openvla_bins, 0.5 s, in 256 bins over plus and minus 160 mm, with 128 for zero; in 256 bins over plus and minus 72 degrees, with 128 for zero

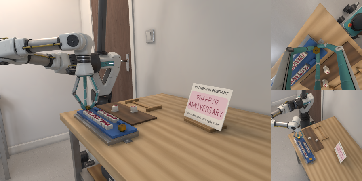R -222 76 876, 4 98 18, 70 -16 70, 20, tips 0 -18 198, 17 -2 197, -9 11 197. Camera 268, -4 -98 -19

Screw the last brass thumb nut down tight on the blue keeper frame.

125 124 124 128 128 128 33 127 106 136 162 123 140 112 155 140
